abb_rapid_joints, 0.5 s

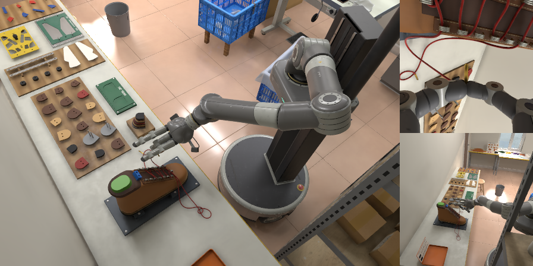R joints -74 73 -69 122 -16 -53 81, 701 175 162, 79 13 -60, 49 44 75, 0, tips 0 -11 159, 30 105 171, 0 8 161, -30 105 171. Torso joints 866. Base. Camera 701 771 1128, -16 -55 -82, -98 21 5
MoveAbsJ [-74.1,73.1,-68.7,121.5,-16.3,-53.2,80.5], vmax, fine, tool0;
g_MoveTo 0.0;
Set_thumb [0.0,-11.0,158.8];
Set_index [30.3,105.2,170.7];
Set_middle [0.0,8.0,161.1];
Set_ring [-30.3,104.8,170.8];
Set_torso [866.2];
Set_base [0.0,0.0,0.0];

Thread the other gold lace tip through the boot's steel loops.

MoveAbsJ [-81.3,76.0,-65.9,119.5,-12.5,-44.4,81.2], vmax, fine, tool0;
Set_thumb [0.0,-7.7,156.9];
Set_index [30.3,105.3,170.7];
Set_middle [0.0,2.4,158.3];
Set_ring [-30.3,104.9,170.7];
